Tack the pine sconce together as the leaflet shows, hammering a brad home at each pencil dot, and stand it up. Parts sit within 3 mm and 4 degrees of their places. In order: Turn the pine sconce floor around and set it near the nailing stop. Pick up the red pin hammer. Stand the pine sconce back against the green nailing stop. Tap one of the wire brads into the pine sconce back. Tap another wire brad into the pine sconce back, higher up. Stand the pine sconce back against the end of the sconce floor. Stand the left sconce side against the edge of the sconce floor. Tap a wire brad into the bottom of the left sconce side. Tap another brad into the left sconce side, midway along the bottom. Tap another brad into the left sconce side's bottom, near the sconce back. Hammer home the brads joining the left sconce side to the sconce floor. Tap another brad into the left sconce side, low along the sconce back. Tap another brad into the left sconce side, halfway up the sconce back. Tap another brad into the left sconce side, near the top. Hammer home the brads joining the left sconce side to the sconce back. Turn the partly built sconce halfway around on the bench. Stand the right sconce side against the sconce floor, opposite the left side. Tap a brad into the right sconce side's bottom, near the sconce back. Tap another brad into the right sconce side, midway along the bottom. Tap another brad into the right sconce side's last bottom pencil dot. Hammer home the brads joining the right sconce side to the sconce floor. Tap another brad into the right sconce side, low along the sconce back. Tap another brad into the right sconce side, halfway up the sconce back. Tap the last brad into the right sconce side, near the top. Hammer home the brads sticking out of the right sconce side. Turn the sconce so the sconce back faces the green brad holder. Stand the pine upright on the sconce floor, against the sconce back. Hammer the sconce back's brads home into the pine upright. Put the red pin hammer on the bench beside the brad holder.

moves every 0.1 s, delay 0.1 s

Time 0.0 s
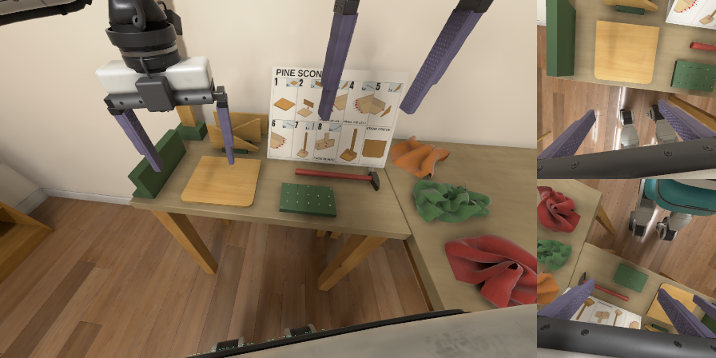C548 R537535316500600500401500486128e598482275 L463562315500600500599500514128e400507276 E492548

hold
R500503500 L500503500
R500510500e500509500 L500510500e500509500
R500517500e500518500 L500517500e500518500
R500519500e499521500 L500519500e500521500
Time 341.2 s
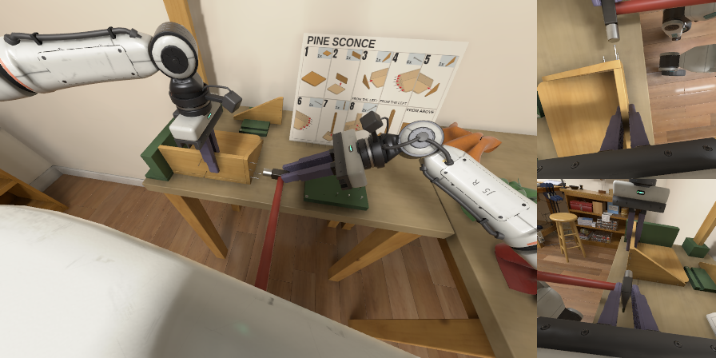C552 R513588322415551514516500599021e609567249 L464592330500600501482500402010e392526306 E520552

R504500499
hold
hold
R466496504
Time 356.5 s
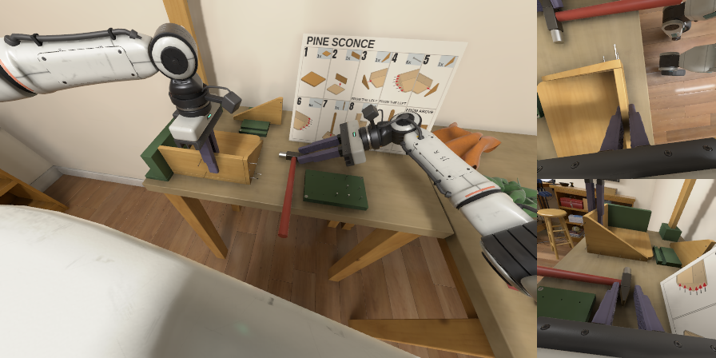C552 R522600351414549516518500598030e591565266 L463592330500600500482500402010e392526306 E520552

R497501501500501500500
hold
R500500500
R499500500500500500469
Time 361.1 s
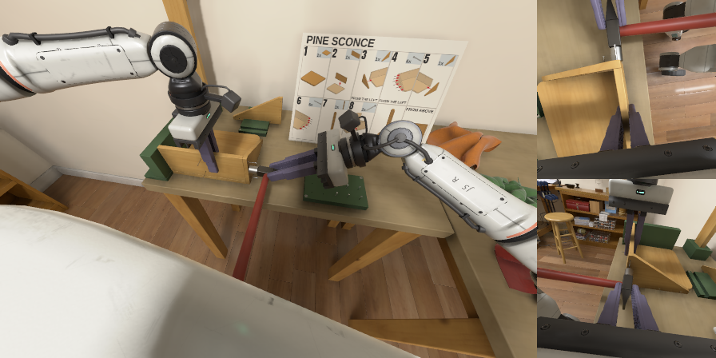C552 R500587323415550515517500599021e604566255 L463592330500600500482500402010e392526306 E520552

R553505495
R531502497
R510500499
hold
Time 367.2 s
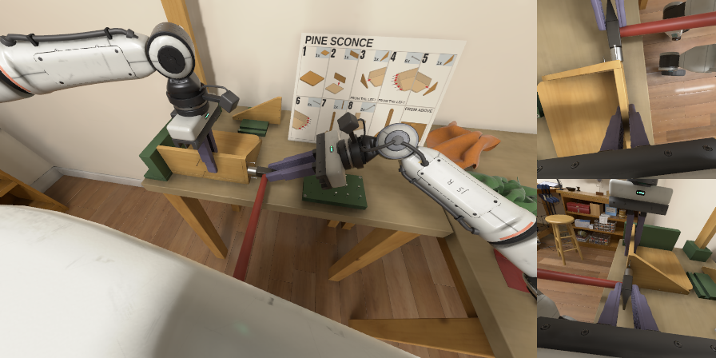C552 R499589324414550515517500599020e602568256 L462592330500600500482500402010e390526306 E520552

R473496500
hold
hold
hold
hold
R473496500 L498502499
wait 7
R475496500
R487497500500500502500
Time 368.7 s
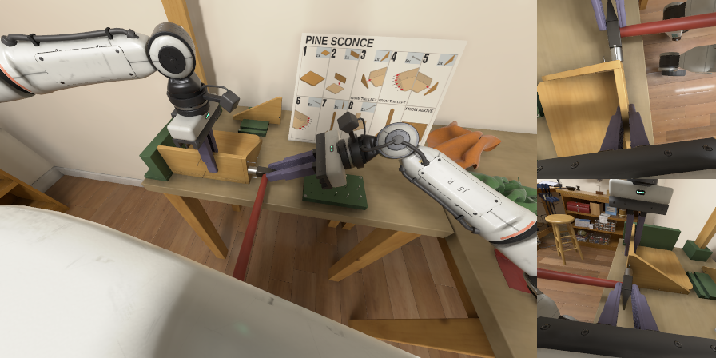C552 R499589324415550515517500599020e602568256 L462592330499600500482500402010e390526306 E520552

R502498499499500500500
R522500497
R539502496500500502500
R530501497 L497502500
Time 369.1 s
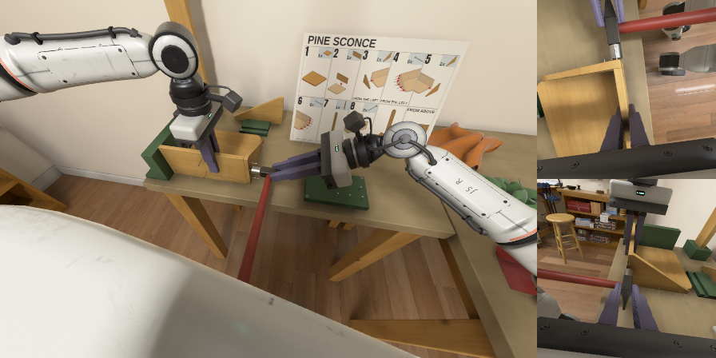C552 R504588323415551515517500599020e605567253 L464592330500600500481500402010e392526306 E520552

R510500499
hold
R498499500 L497501500
hold
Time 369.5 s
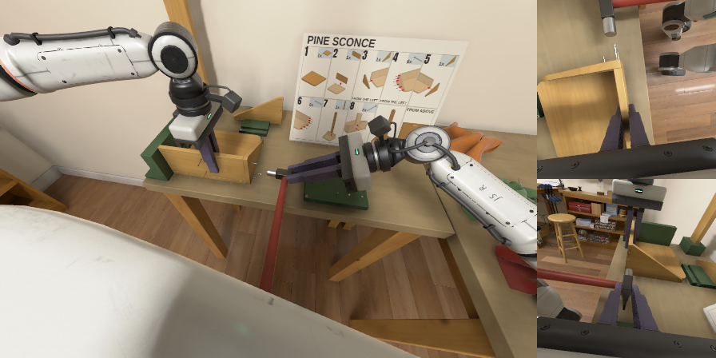C552 R512589322414550515517500599020e608568249 L464592330500600500481500402010e392526306 E520552

R501498500
R513493498
R524488497
R529485496
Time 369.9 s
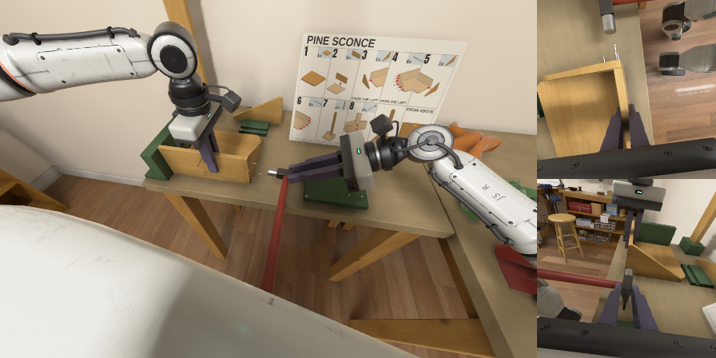C552 R514588322415550515517500599020e610567248 L463592330500600500481500402010e392526306 E520552

R528486496
R517491497
R496496500
R444494506e481498527
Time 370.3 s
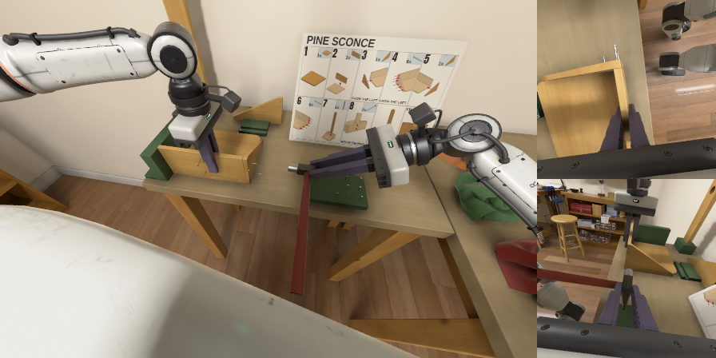C552 R525582320414550515517500599020e614564244 L463592330500600500481500402010e392526306 E520552

R407490509e465495546
R458494503499500500500e485497520
R531501495
R554509494
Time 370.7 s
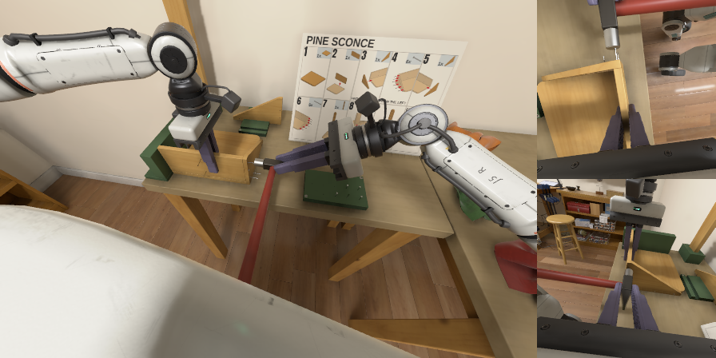C552 R504579322415550515517500599021e607562255 L463592330499600500482500402010e392526306 E520552

R553505495
R530502498
R509500500
R500500500
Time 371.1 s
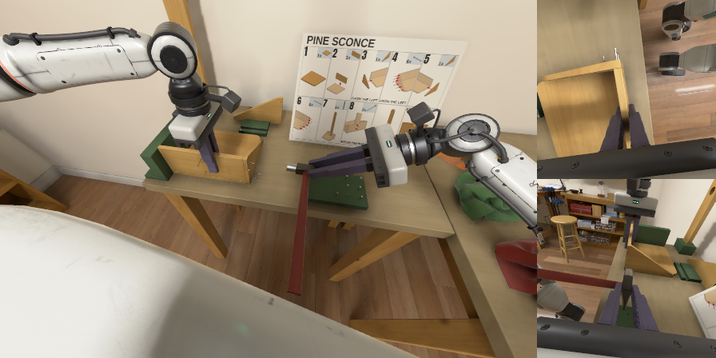C552 R524582321414549515517500599020e614564244 L463592330500600500481500402010e392526306 E520552

hold
R495499500
R469496503
R445493505
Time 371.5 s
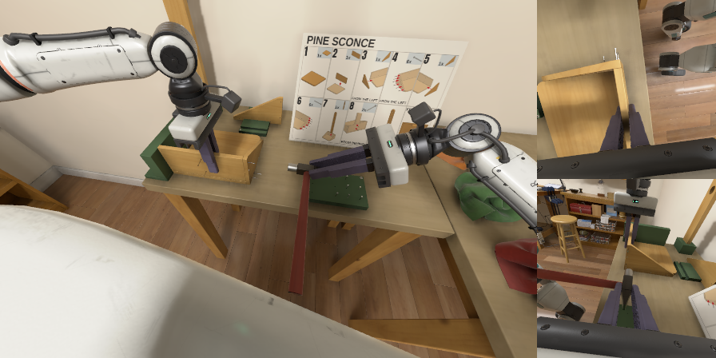C552 R524582321414550515517500599020e614564245 L463592330499600500481500402010e392526306 E520552

R452494504
R473497502
R487498501
R491498501
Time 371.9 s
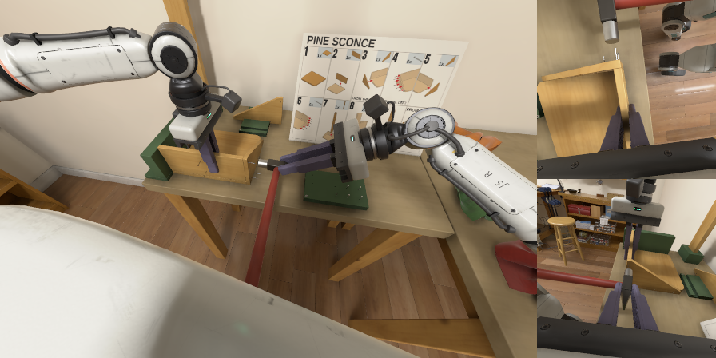C552 R505580322415550515517500599020e607564254 L463592330499600500481500402010e392526306 E520552

hold
hold
hold
R536503497499498501500
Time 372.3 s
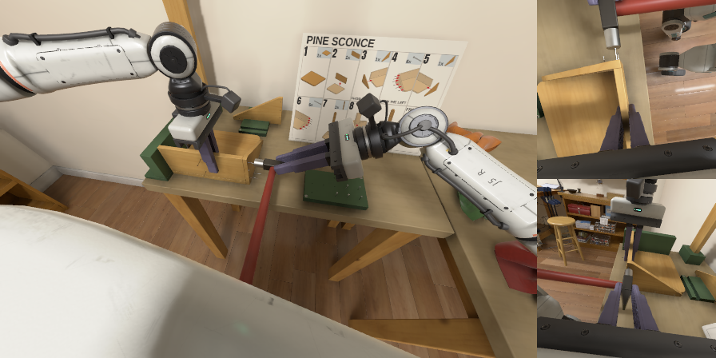C552 R504580322415550515517500599020e606563255 L463592330500600500482500402010e392526306 E520552

R569507494499497501500
R554506495
R508501499499499501500
R445494505
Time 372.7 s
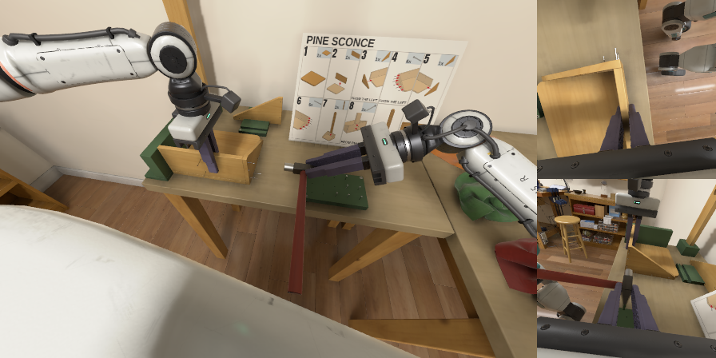C552 R523582321414549512514500599020e612564246 L463592330499600500481500402010e391526306 E520552

R408490509
R459495502
R530499496
R553508495
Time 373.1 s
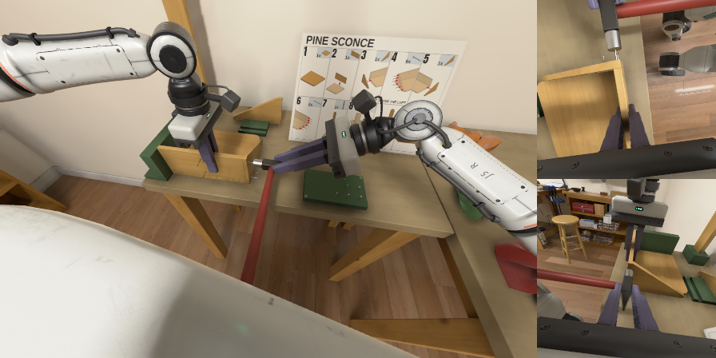C552 R503579323414550511513500599021e605563256 L463592330499600500482500402010e391526306 E520552

R554505496
R531503497
hold
hold
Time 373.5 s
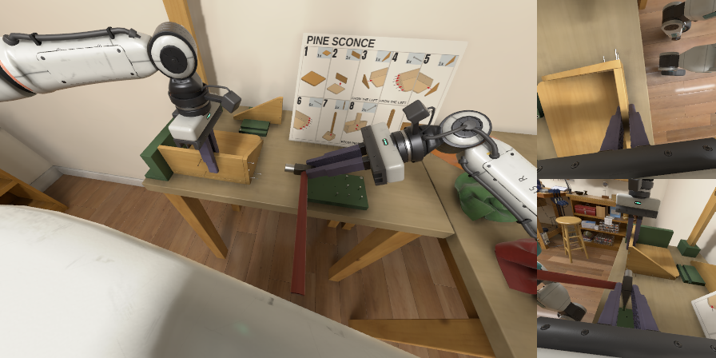C552 R523582321413549511513500599020e612565246 L463592330499600500481500402010e392526306 E520552

hold
R443492506500502500500
R401486510500503500500e464493546
R452492502
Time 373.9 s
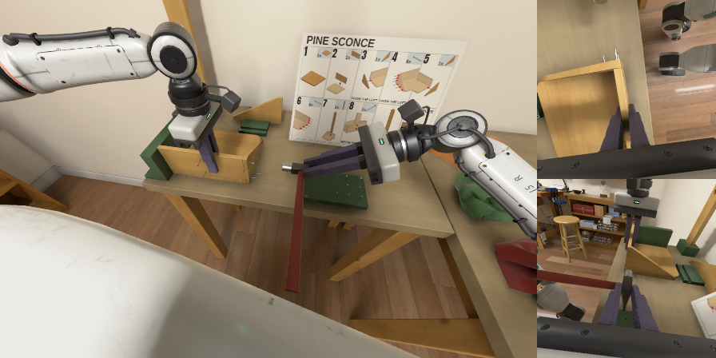C552 R514581322414549513515500599020e609565251 L463592330499600500481500402010e391526306 E520552

R529498496
R553508494499501502500
R554505495
R530503497
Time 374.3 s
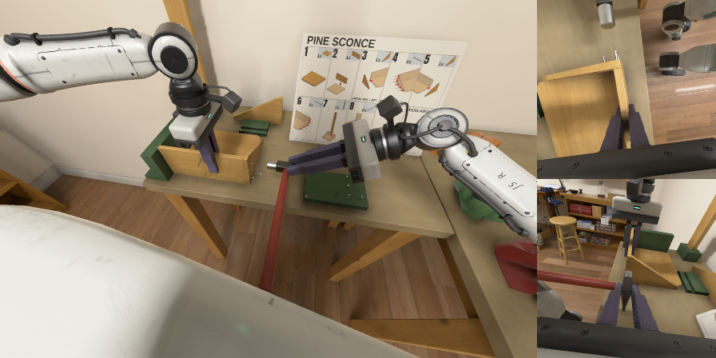C552 R515581322414549515517500599021e611563249 L463592330499600500482500402010e392526306 E520552

R509500499
hold
hold
R443494506
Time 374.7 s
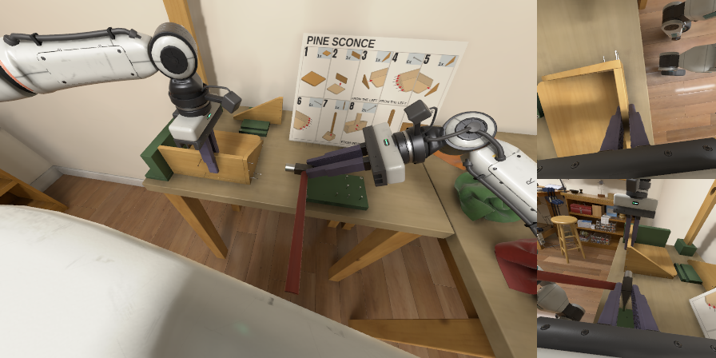C552 R522582321414550515517500599020e614563245 L463592330499600500481500402010e392526306 E520552

R401490510499499500500
R453495503
R529499496
R553508494
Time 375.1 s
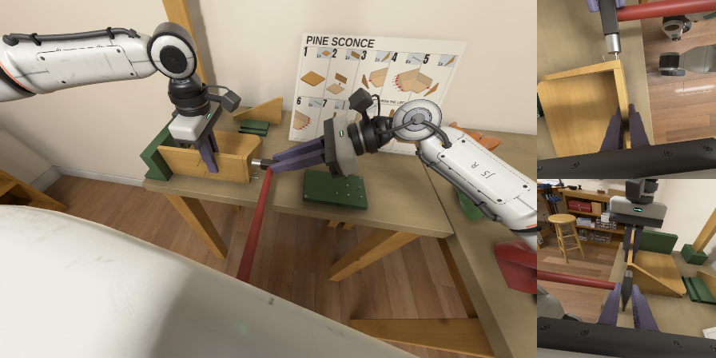C552 R502579323415551513516500599021e605562257 L463592330499600500482500402010e391526306 E520552

R554505495
R531502498
R509500500
hold
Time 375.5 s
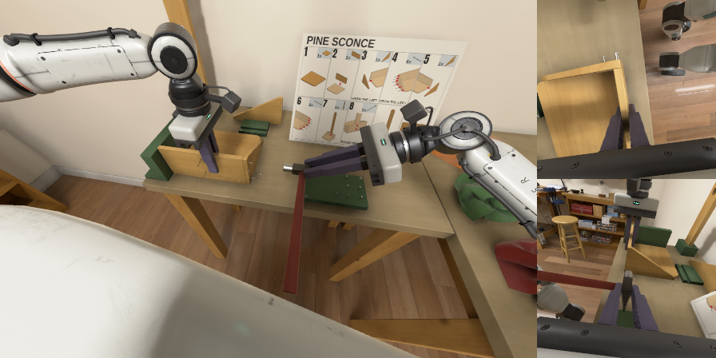C552 R522582321414549514516500599020e613564246 L463592330499600500482500402010e392526306 E520552

hold
R444493505
R402488509
R453493503500501500500
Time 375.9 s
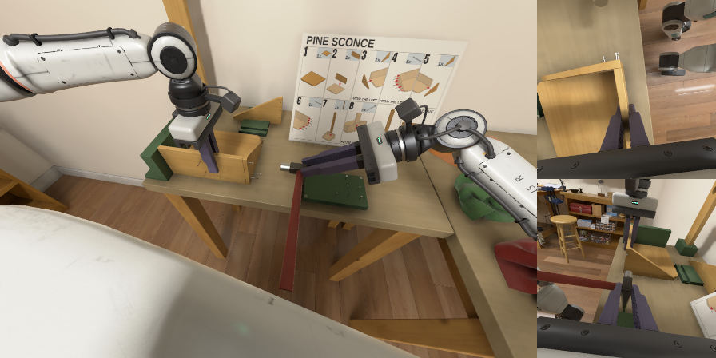C552 R513581322414549514516500599020e609564251 L463592330499600500482500402010e391526306 E520552

R529499496
R553508495
R553504495
R530502497
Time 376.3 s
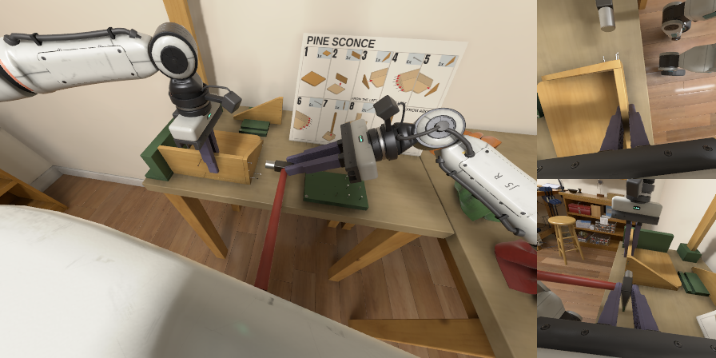C552 R513581322414549515517499599021e610564250 L463592330499600500482500402010e392526306 E520552

R509500499
hold
hold
R445495506e479497529
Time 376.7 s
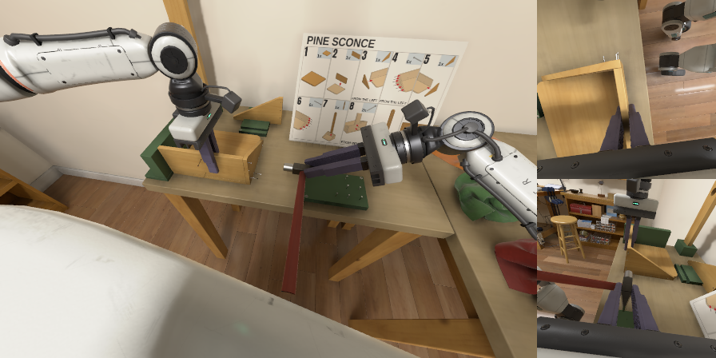C552 R521582321414550515517500599020e613564246 L463592330499600500482500402010e392526306 E520552

R403491510e459495550
R453495503499499500500
R530500496
R553508495
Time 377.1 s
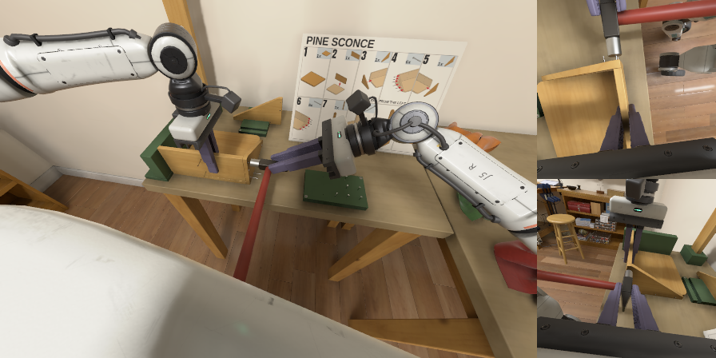C552 R501579323415551514516500599021e605562257 L463592330499600500482500402010e392526306 E520552

R553505495
R530502497
R509500499
hold
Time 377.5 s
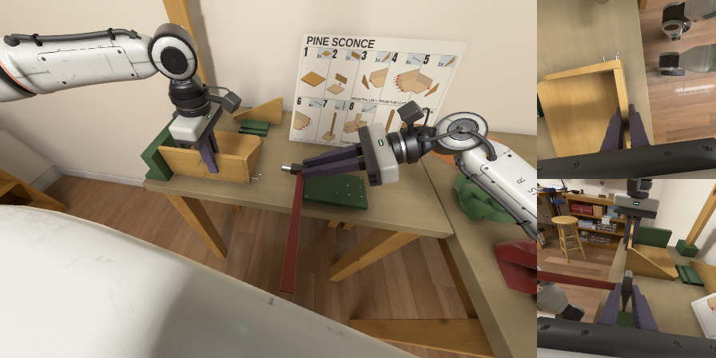C552 R521582321414549514516500599021e613564247 L463592330499600500482500402010e392526306 E520552

hold
R445493506
R404489509
R453493503
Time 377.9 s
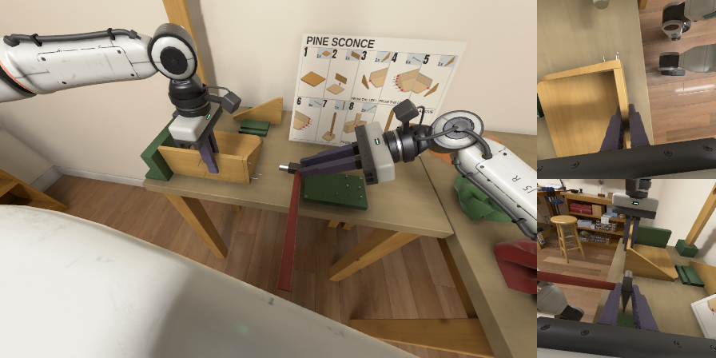C552 R512581323414549514516500599020e608564251 L463592330499600500482500402010e391526306 E520552

R528499496
R552508495
R553505495
R530502497
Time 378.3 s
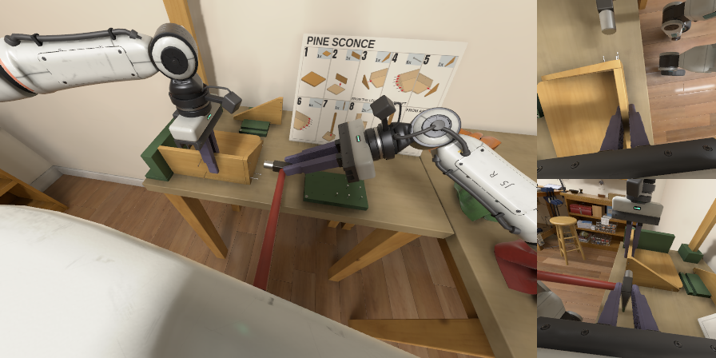C552 R512581322414549514516500599021e609564251 L463592330499600500482500402010e392526306 E520552

R509500499
hold
hold
R445494506
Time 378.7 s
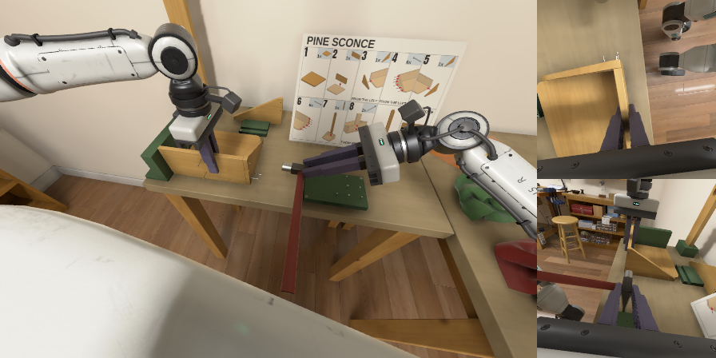C552 R520582321414549514516500599020e612564247 L463592330499600500482500402010e392526306 E520552

R405489509
R454493502
R500499500499500500500 L500500500500500500500
hold
